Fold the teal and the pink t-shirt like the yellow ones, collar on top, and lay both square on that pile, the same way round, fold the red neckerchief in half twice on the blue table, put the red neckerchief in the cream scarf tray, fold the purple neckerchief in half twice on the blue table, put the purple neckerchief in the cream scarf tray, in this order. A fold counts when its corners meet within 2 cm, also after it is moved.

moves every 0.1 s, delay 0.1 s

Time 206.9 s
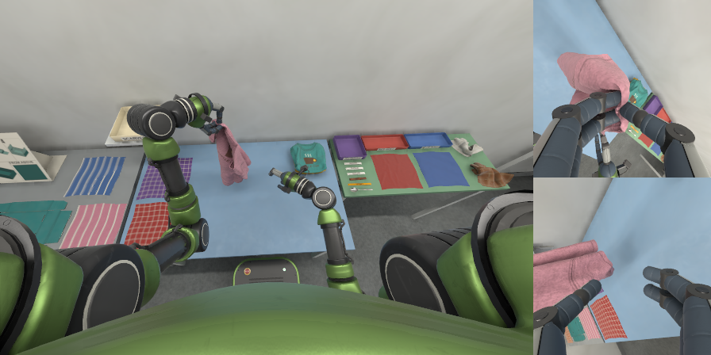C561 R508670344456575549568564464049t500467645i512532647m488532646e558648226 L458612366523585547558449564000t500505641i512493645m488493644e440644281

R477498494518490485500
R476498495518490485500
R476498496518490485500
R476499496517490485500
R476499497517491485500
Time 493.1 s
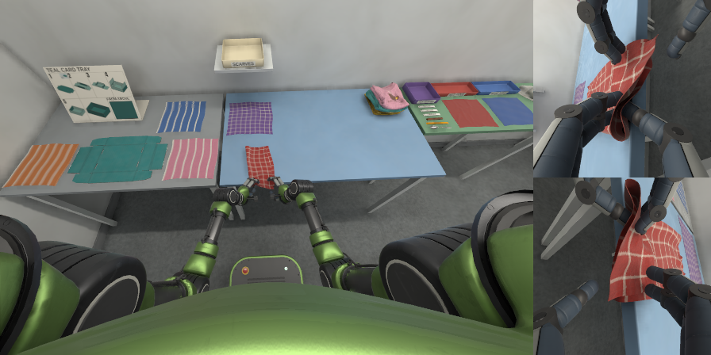C562 R507720356447555564498423564054t500464646i512536647m488534647e555657249 L487715357549540577501588453000t500506643i512494645m488492645e444657240

R500500503510500501500t500507499i500494499m500494499
R500500503509500501500t500500501i500498500m500499500
R500500503509500501500t500505500i500496500m500497500
R500499503508500500500t500501501m500499501
R500499502508500500500t500504499i500497500m500497500
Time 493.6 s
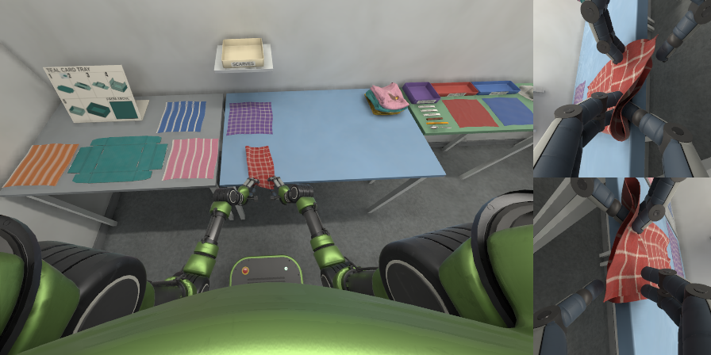C562 R507720358446546571499416554042t500471645i512530646m488529646e556657246 L487715357549540577501588453000t500506643i512494645m488492645e444657240

R500499502507500500500t500510498i500492499m500492499
R500499501507500500500t500503500i500499500m500498500
R500499501506500500500t500507499i500495499m500495499
R500499501505500500500t500496501i500501501m500502501
hold
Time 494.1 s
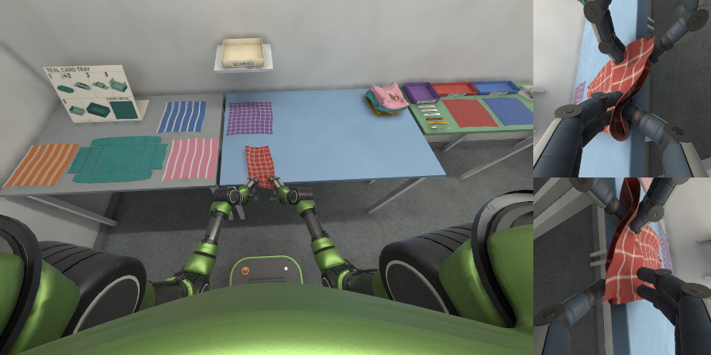C562 R507720359446539575498411546030t500478645i512525646m488524646e556657245 L487715357549540577501588453000t500506643i512494645m488492645e444657240

R500499500502500500500
hold
hold
hold
R500499498499500500500t500498500i500502500m500502500
R500499497497500500500t500496500i500503500m500504500
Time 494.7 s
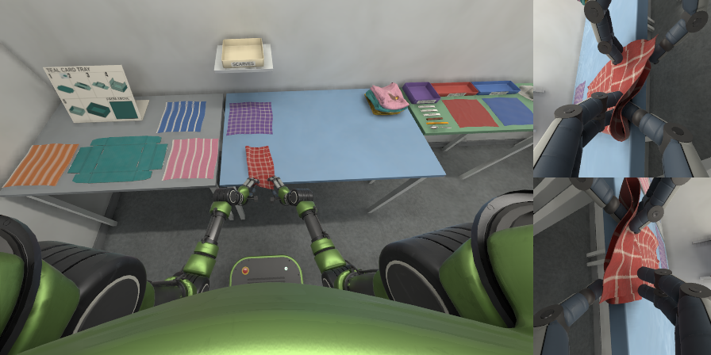C562 R507719359446538575498410544035t500473645i512526647m488526647e556656244 L487715357549540577501588453000t500506643i512494645m488492645e444657240

R500500496495500500500
R500500495494500500500t500496500i500504500m500504500
R500500495494500500500t500497500
R500500494494500500500t500496500i500504500m500504500
R500500494493500500500i500504500
